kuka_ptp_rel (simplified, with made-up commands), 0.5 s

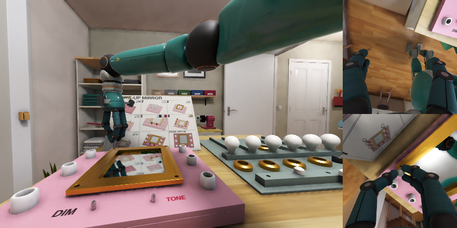R joints 118 22 -78 48 -84 91 11, 608 23 85, 0 0 -100, -77 -64 0, 7, tips 0 -13 145, 12 11 146, -12 11 147. L joints 28 120 23 127 -52 92 -39, 320 301 218, 0 0 -100, 0 -100 0, 126, tips 0 75 145, 12 -74 147, -12 -74 147. Torso joints 413. Base. Head -20 2. Camera 185 -31 173, 94 -34 -3, -34 -94 0

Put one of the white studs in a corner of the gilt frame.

R: PTP_REL {A1 -1.42, A2 2.17, A3 0.26, A4 4.35, A5 -0.69, A6 -2.82, A7 1.83}
R: GRIP(0.0)
